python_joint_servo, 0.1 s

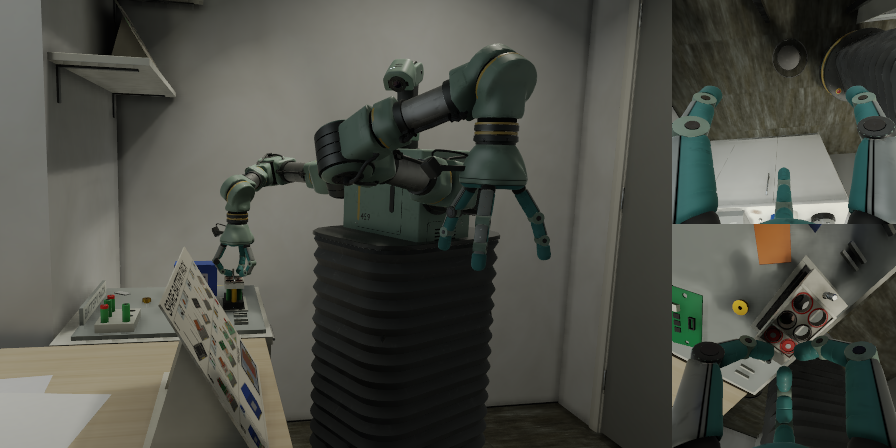R joints 70 94 -83 138 -129 97 30, 263 -412 106, 0 -1 -100, -97 24 0, 25, tips 0 -21 133, 18 10 132, -17 10 132. L joints 99 1 65 106 17 143 101, 330 500 334, 0 0 -100, 0 -100 0, 142, tips 0 82 147, 71 -41 147, -71 -41 147. Torso joints 321. Base. Camera 971 996 470, -59 -79 -13, -80 60 3
right.servo_j([1.222, 1.634, -1.455, 2.412, -2.247, 1.684, 0.522])
right.gripper.move(0.025)
right.move_thumb(0.000, -0.021, 0.133)
right.move_index(0.018, 0.010, 0.132)
right.move_middle(-0.017, 0.010, 0.132)
left.servo_j([1.730, 0.024, 1.137, 1.851, 0.297, 2.504, 1.763])
left.gripper.move(0.142)
left.move_thumb(0.000, 0.082, 0.147)
left.move_index(0.071, -0.041, 0.147)
left.move_middle(-0.071, -0.041, 0.147)
torso.move(0.321)
base.move(0.000, 0.000, 0.000)

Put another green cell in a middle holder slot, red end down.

right.servo_j([1.276, 1.498, -1.371, 2.287, -2.233, 1.836, 0.374])
right.gripper.move(0.026)
right.move_index(0.018, 0.011, 0.132)
right.move_middle(-0.018, 0.011, 0.132)
left.servo_j([1.729, 0.023, 1.137, 1.849, 0.297, 2.505, 1.765])
